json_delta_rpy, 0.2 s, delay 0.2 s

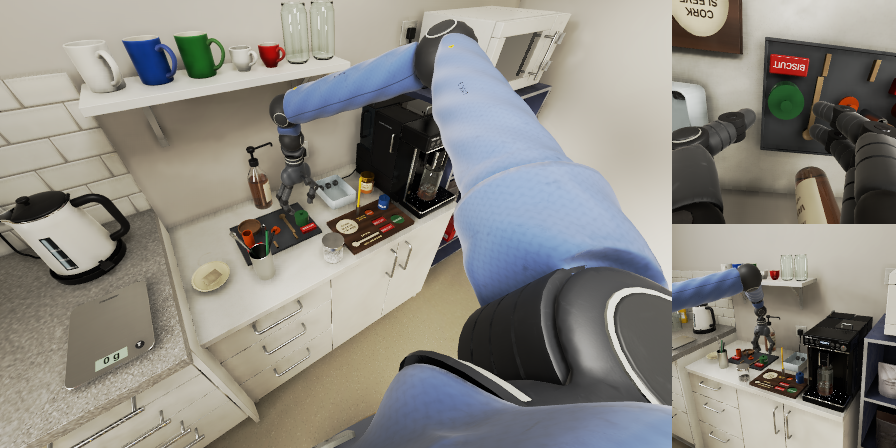R 850 -381 98, -1 0 -100, -2 100 0, 67, tips 0 -46 176, 15 44 178, -15 44 178. Base. Head -34 44. Camera 126 -54 744, 59 -41 -69, -57 -82 0

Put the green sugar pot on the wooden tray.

{"arm": {"position": {"x": -5.2, "y": 1.6, "z": -9.0}}}
